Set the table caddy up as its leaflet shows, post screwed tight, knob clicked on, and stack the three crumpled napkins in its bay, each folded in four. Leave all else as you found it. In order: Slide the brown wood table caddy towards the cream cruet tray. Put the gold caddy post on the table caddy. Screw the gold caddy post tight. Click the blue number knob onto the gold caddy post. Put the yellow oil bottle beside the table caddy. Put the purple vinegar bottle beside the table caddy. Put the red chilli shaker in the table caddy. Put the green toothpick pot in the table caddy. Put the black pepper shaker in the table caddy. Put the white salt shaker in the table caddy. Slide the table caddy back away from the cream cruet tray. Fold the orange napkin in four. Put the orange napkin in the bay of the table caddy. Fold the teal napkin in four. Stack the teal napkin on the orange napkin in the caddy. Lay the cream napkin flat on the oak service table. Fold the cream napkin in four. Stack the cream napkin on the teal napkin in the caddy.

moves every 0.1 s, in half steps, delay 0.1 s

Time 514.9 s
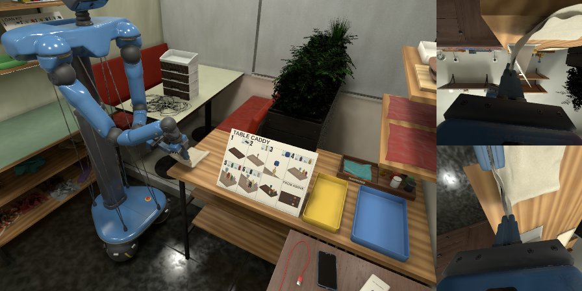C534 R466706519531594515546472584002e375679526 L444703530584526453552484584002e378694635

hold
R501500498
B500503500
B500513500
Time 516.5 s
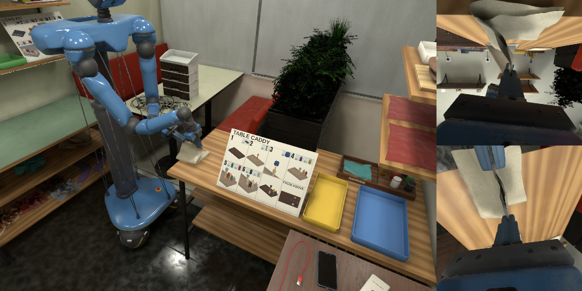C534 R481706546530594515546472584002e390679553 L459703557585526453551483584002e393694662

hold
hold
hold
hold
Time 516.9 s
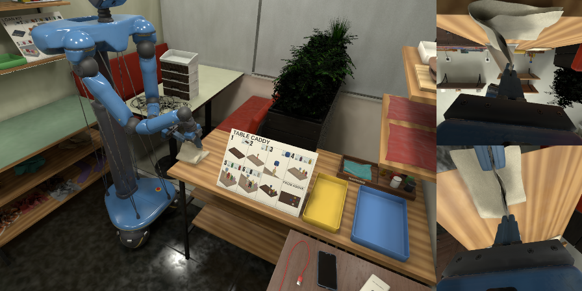C534 R481706547530594514546472584002e390679554 L459703558585526453551483584002e393694663

hold
L500500500
hold
hold
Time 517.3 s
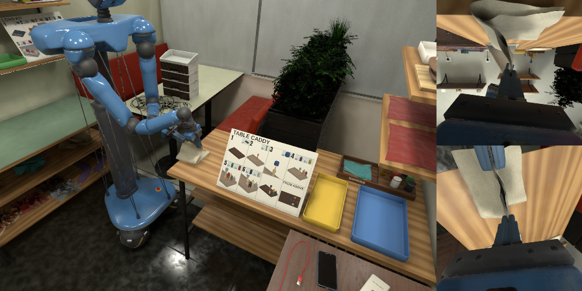C534 R481706546530594515546472584002e390679553 L459703557585526453551483584002e393694662

hold
hold
hold
hold
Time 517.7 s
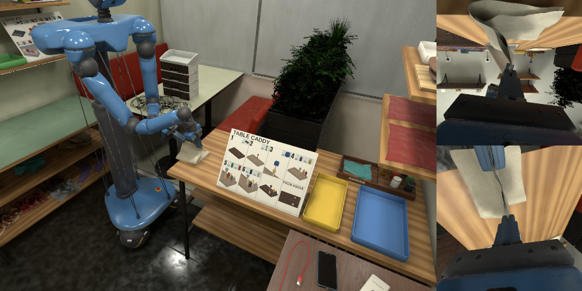C534 R481706547531594514546472584002e390679554 L459703557585526453551483584002e393694663

R502502507494500504500 L502502507489496509500
R506506513487498506500 L504504512476492515500
R508506513485498508500 L506506515473490518500
R506506513487498508500 L506508515473490518500
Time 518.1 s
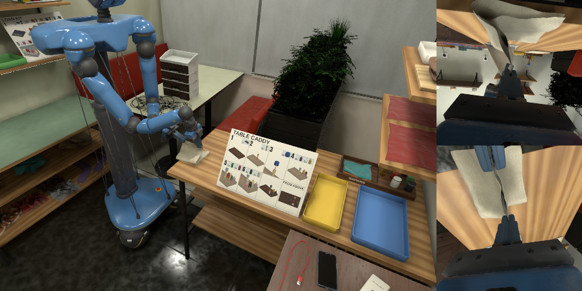C534 R481707548528595511546477586002e391679555 L460703558584527454550494587002e392694663

R506506513487498508500 L506508515473490518500
R507508511485498508500 L504510512473490518500
R507508511485498506500 L504510512473490518500
R507510511485500506500 L504512514473490518500
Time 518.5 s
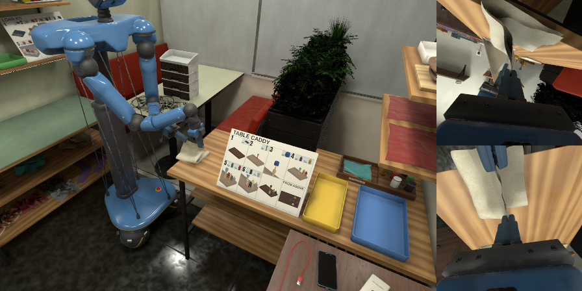C534 R483709551522598501546489588002e395676558 L461705561584529454542519589002e392694665

R507510511485500508500 L504512514473490518500
R507510511485498508500 L504512514473490518500
R507510511487498508500 L504512512473490518500
R506510508487498508500 L504514512473490518500
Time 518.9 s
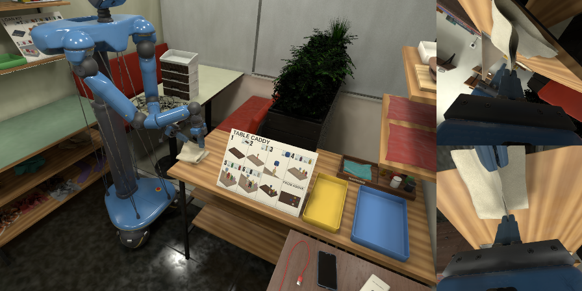C534 R484711553516598490546502589002e398674562 L463708564584530455531542585002e391693667

R506512508487498508500 L504516512475490519500
R505514510487496506500 L504518512475490519500
R505516510487496506500 L504518514474488521500
R506516508487496508500 L504520514474488521500
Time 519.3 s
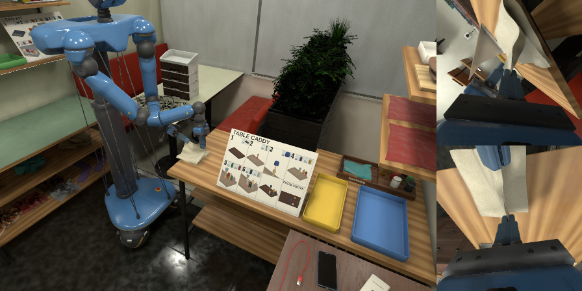C534 R485714555510598480543513589002e401672565 L464712567583533455517562576002e390693669

R506514508487496508500 L504520512475488519500
R506516508487496506500 L505520510475488519500
R506516508487498506500 L503520509475490519500
R504516508487498508500 L503520509475490519500
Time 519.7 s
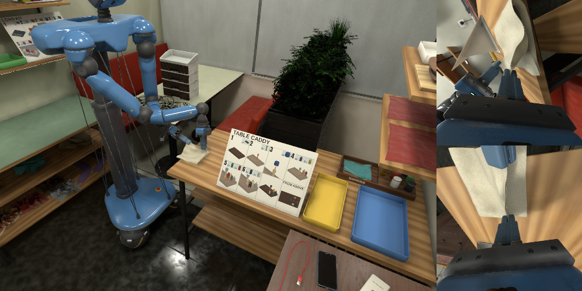C534 R486718557505596471540525588002e404669568 L465716569582536456500578563002e389693670

R504516508487496508500 L504518512475488519500
R504516508487496508500 L503518509475486519500
R504516506487498508500 L502520507475486519500
R506516506487498506500 L504520508475486519500
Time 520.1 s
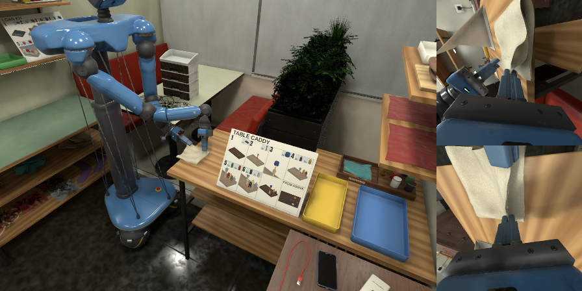C534 R487722559499592460535538586002e410663573 L466721572581539456481588543002e388693671

R506516508487496506500 L503518509477486520500
R503514505489496507500 L502516507477488518500
R501508503492498504500 L501510504485492512500
L499504502
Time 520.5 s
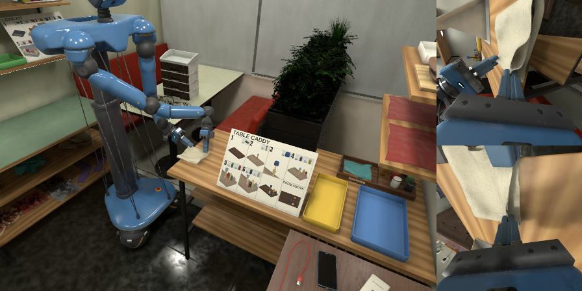C534 R488725560495588453532546583002e414658575 L467724573580542457467591526002e388693671

hold
hold
R500498500500500500514 L498496499500500500512
R501494503 L498494499
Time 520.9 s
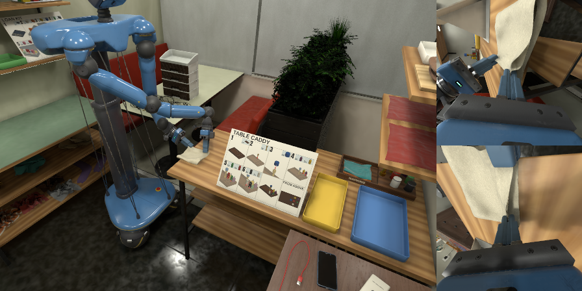C534 R488726560495588452531547582002e414657576 L467725573580542457465591523002e388693671

R501492503 L497492501
R501492503 L497492503
R501492504 L494494504
R504488508500500500504 L490496505
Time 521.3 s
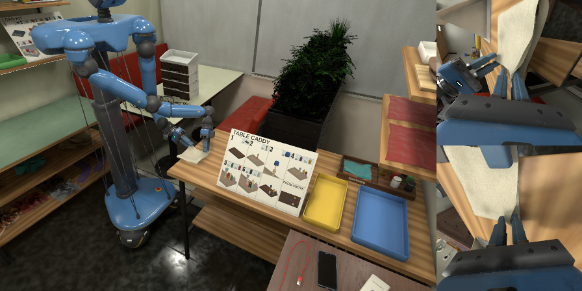C534 R489724561495588452532547582016e414656576 L467724573580542457464591523014e388693672

R504484512502500501500 L482496509
R506476515504500499500 L476496515
R505466516509502492500 L472496520
R501458515515504486506 L469492523503502499506
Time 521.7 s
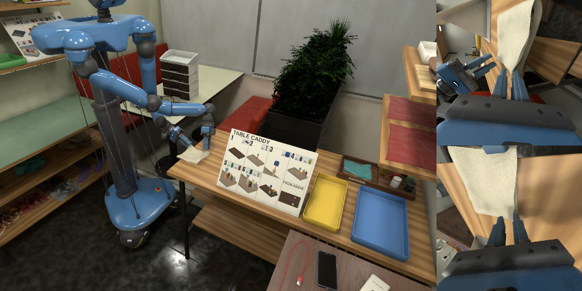C534 R490721563495588453532546583020e415655577 L463723576580542457464591523014e387692675

R496446507521506482500 L467488529510506495500
R494440500522506480500 L469484530516508491500
R494462498515504488500 L483490520511506493500
hold
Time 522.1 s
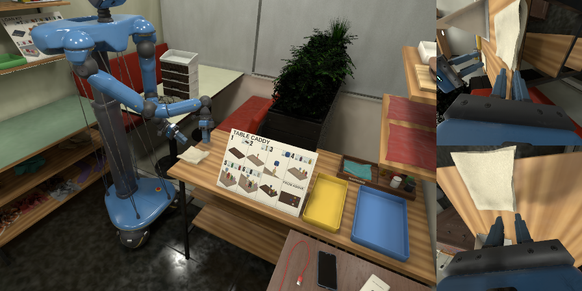C534 R489708565507594467540527587026e407666573 L456720582579542457469590532020e386690684

R500500500500500500500 L502500501
hold
hold
hold
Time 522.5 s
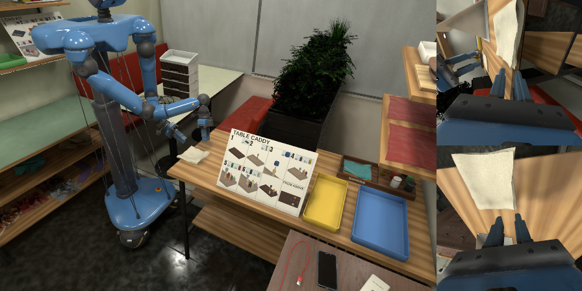C534 R489708565507595468540526588026e407666573 L456720582579542456470590532020e386690684

hold
hold
L505494510513508494500
L512486521525514489500
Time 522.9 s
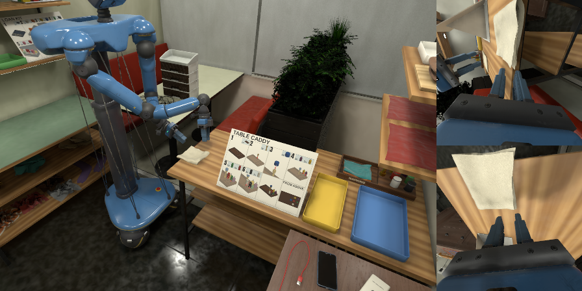C534 R489708565507595468540526588026e407666573 L456720582579542456471590534020e385689685

L515484524530516487500
L516484522530516487500
L514484522530516487500
L514484522530516487500
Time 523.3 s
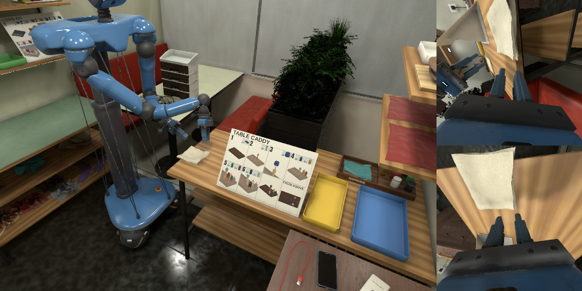C534 R489708565507595468540526588026e407666573 L459717588578545456485582556020e381688687

L516484522530516487500
R498500499501502498500 L516484522530516487500
R483496494503512492500 L516484520529516489500
R467494491505524485500 L514484520527516488500
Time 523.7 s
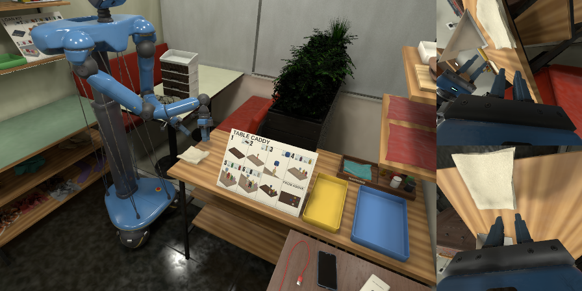C534 R489708565508595468541526587026e407666573 L462714592577547457498569572020e377688687

R457494490504528480500 L514484520530518487500
R457492490504528480504 L515482518530518487500
R461492489506528483500 L515484518530516487500
R465496490506530483510 L516484516528516486500
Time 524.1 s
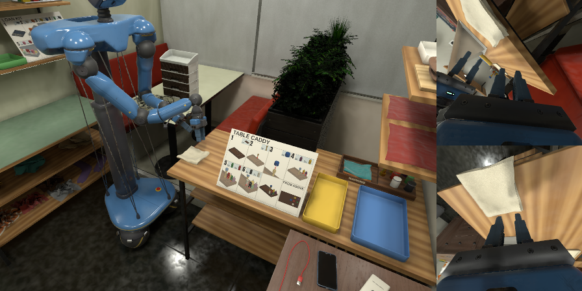C534 R481706563514594470560516578026e397675571 L466710596576549457514552585020e373687685

R468498494506530483500 L518484517527518488500
R473498493504526482511 L518484517529520489500
R477498492500510487500 L516484516528520491500
R480498496493492496506 L516484516528520491500
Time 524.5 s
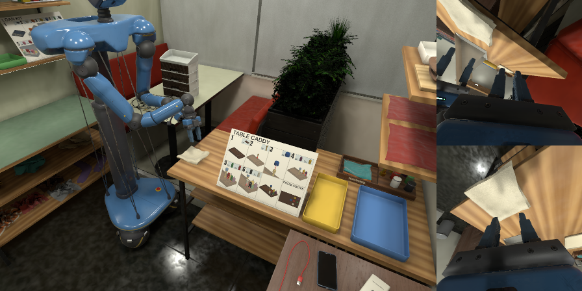C534 R473705561522593470578502563042e386682569 L470706600574552458532528591020e371688681

R482498496487480500500 L516486516529520489500
R485500495486472504506 L516484516527522488500
R487500496485470506500 L518484517527522490500
R487500496485470506506 L518484515528520491500
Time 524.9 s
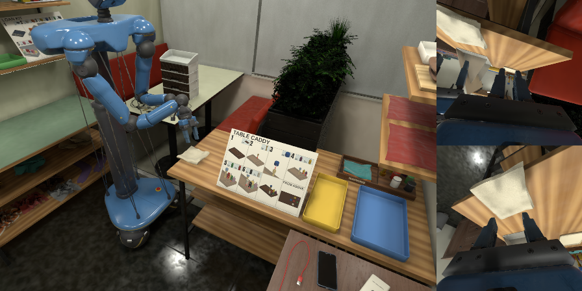C534 R470705560526591466568507573054e382684569 L473703603572555457546508588020e370689677

R489502496485468506500 L516484514529520489500
R488502498484468505500 L516484514527520488500
R488500498484470503500 L516486514527520490500
R490500499486470504500 L516484514528520491500
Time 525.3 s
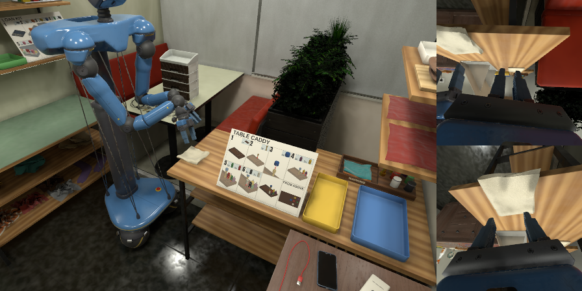C534 R467705559531587463549519585060e377687569 L477700607570558458559486579020e372690672

R492502499485470506500 L515484513529520489500
R492504499485470506500 L515484511527520488500
R492504499486468504500 L517486512527520490500
R491502501484468503500 L517486512528520491500
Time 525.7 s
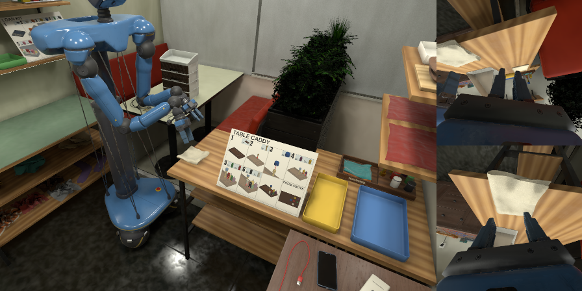C534 R465706559538584461524532592060e370689569 L481696610568562461570463562020e377692667

R491502501484470505500 L516486510528520491500
R491504501485470506500 L516486510526522492500
R493506502485470506500 L516486510525524494500
R493504502486470504500 L516486510525524494500
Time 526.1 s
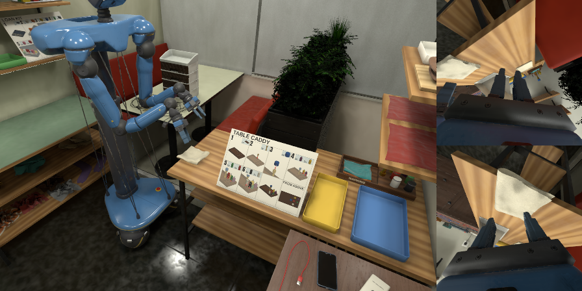C534 R463707559543581461503542591060e365691568 L484694612566565462575449543020e381693664

R492506504486468504500 L514486509525524496500
R492506504486468504500 L514488509525524496500
R492506504485470506500 L515488507525524496500
R492506504484470505500 L515486507525524496500
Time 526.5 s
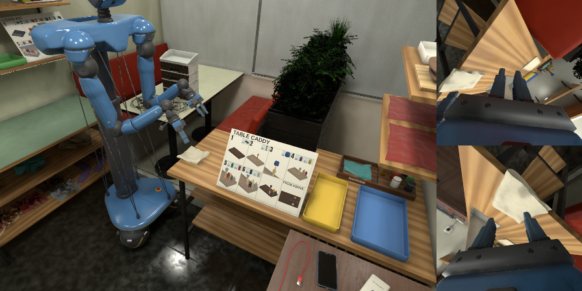C534 R461708560550579464480551584060e359692567 L487691614561570463578440517020e389694660

R492508504484470503500 L514486509525526494500
R492508506486470504500 L514488509525526494500
R490508505485468506500 L513488506525524496500
R490508505485468506500 L513488506525524496500
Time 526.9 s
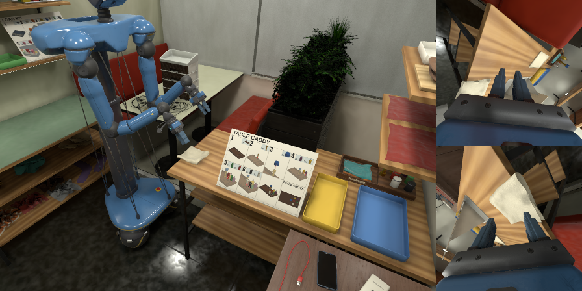C534 R460710561555576467460559570060e354693566 L490688616558574466576436490020e397694657

R492510506486470504500 L515488507525524496500
R492510506486470504500 L513490506523522495500
R490510505486470504500 L507494504514514496500
R488510504486470504500
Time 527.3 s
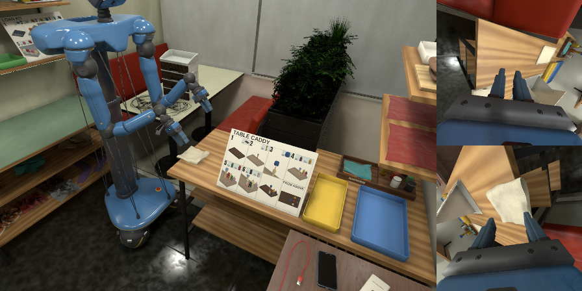C534 R458712562560575472443564551060e348694565 L493685617554578470570438465020e405693654

R487512506485468506500 L500498500
R487512506484470503500
R487514506486482497500
R485520508487496489500
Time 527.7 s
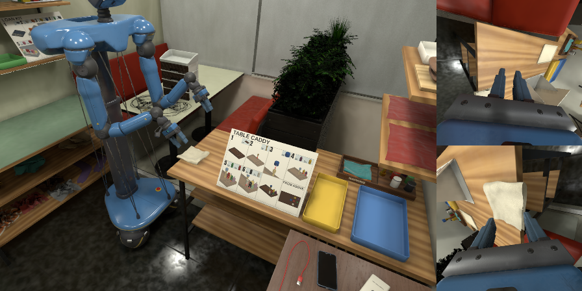C534 R455715563564574478431568527060e340694564 L494685617554579470569438462020e406693654

R484530509487510481500
R482542511489518477500
R480548514489520475500
R482548515489518475500
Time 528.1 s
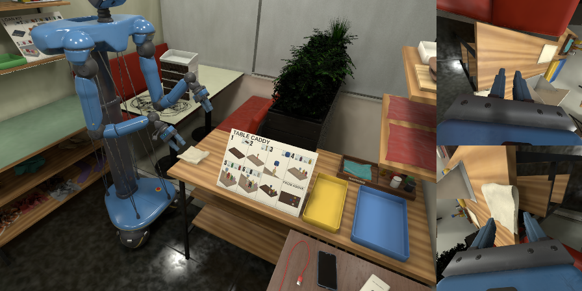C534 R451723565571561466444579525060e333693561 L494685617554579470569438462020e406693654

R490530509495512484500
hold
R500500500500500500500
hold
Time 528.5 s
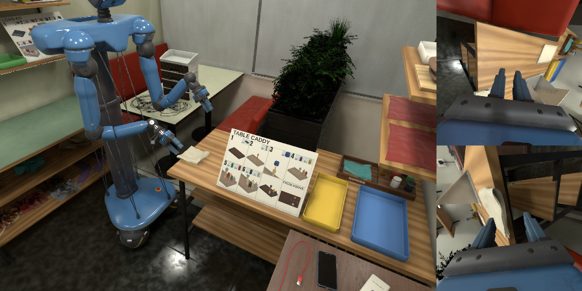C534 R449728567574553459454585526060e332693560 L494685617554579470569438462020e406693654

R501500498500500500496
R508504496499500497500
R517506493497500497500
R522506491497500497500
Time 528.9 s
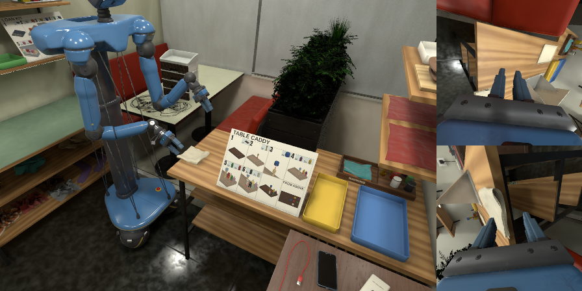C534 R450729566575552459455586525056e332693560 L494685617554579470569438462020e406693654

R523502489499500497500
R523502489
R522500491
R521498488
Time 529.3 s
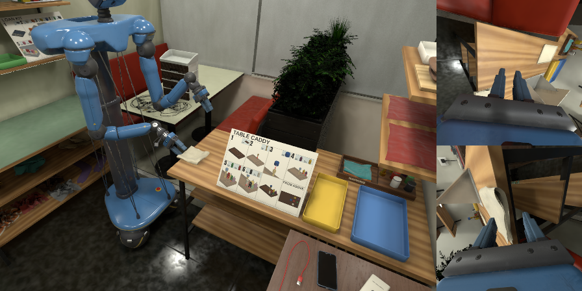C534 R456729564576550458456586524056e337694562 L494685617554579470569438462020e406693654

R520498490
R513498494
hold
hold
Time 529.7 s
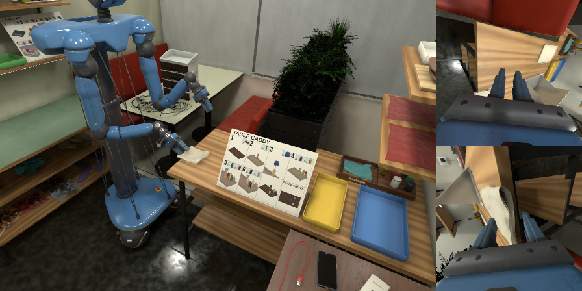C534 R459729562576550458456586524056e339694563 L494685617554579470569438462020e406693654

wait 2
R503496499501500498468
R503492497501500498460
R503490497500500500460
R503492499500500500460
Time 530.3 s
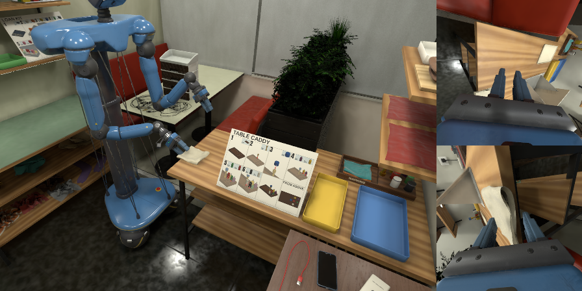C534 R460728562576550459456587524056e339694563 L494685617554579470569438462020e406693654

R503494499500500500460
R503498499500500500463
hold
hold
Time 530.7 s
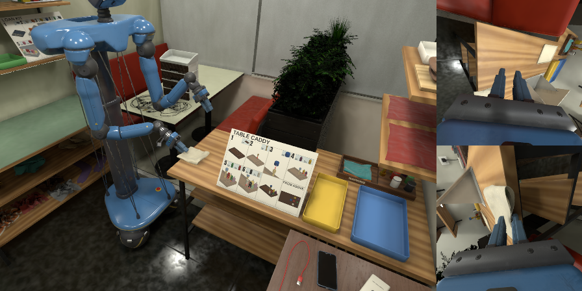C534 R460727562576550459456587524007e339694563 L494685617554579470569438462020e406693654

hold
R497500501
hold
hold
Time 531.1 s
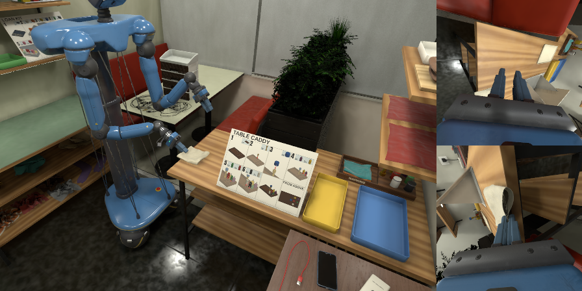C534 R460727562576550459456587524003e339694563 L494685617554579470569438462020e406693654

hold
R503480499503500505500
R505458497505500510500
R508450494506500513500
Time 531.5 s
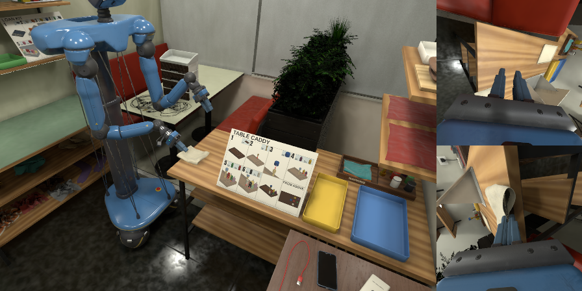C534 R460724562575552459454585525003e339694563 L494685617554579470569438462020e406693654

R513452492506500513500
R519456487508500513500
R522462486508500513500
R514476490505500510500
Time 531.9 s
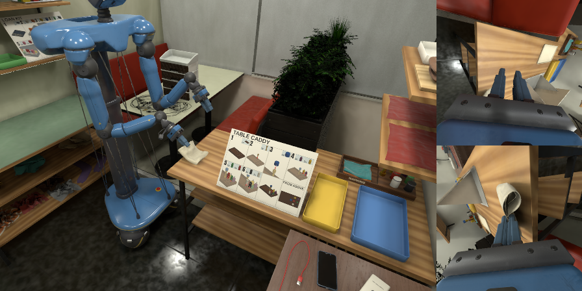C534 R464713559568563463445578530003e348694565 L494685617554579470569438462020e406693654

hold
hold
hold
R500498500
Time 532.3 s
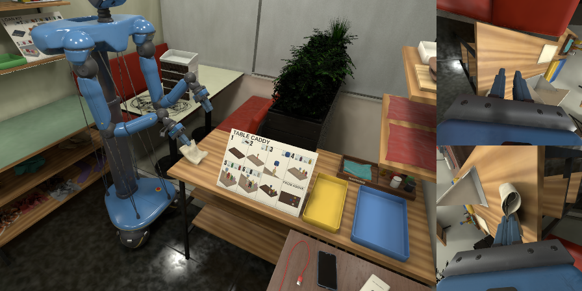C534 R465712559567565464443576531003e349694565 L494685617554579470569438462020e406693654

R500490500e500490500 L500490500e503490499
R500476500e500476500 L500476500e503474499
R500460500e500464500 L500460500e503462499
R500450500e502458501 L499450502e508458496
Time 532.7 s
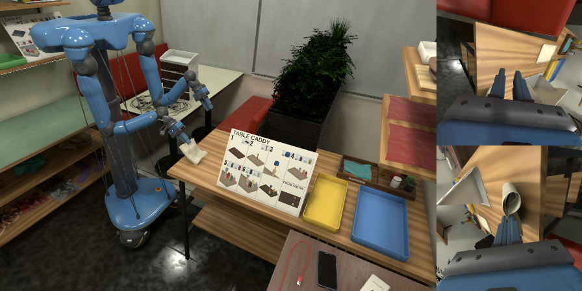C534 R465708559567565463443576531003e349691565 L494681617554579470569438462020e406690654

R500452500e502458501 L497452501e507458498
R500458500e500460500 L500458500e503460499
R500460500e500460500 L500458500e503460499
R500460500e498460499 L500460500e500460500
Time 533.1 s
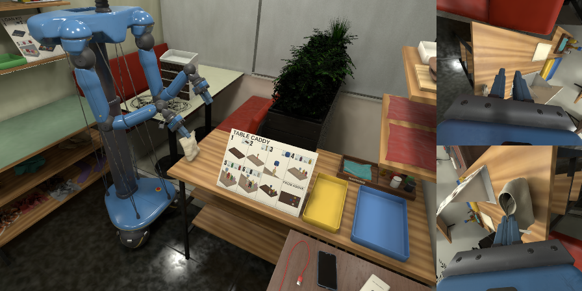C534 R465698558567564463443576531003e350682565 L494671617554579470569438462020e407681654

R500464500e498460499 L500464500e497460501
R499474502e496460499 L500476500e491462503
hold
R498498499 L498498499
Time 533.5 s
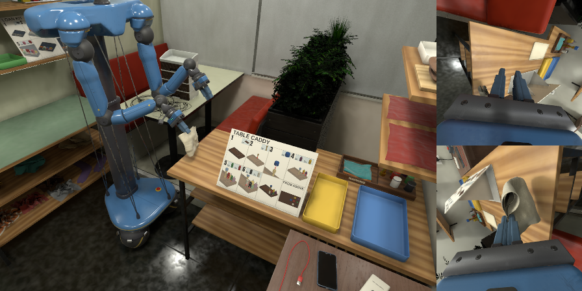C534 R465691559567564464443576531003e349672565 L494664617554579470569438462020e406672654

hold
hold
hold
hold
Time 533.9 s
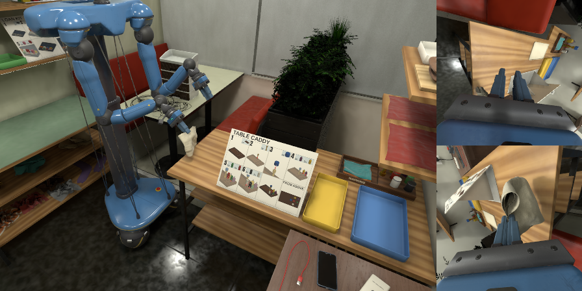C534 R465692558567565463443576531003e349673565 L494664617554579470569438462020e406672654

hold
hold
hold
hold
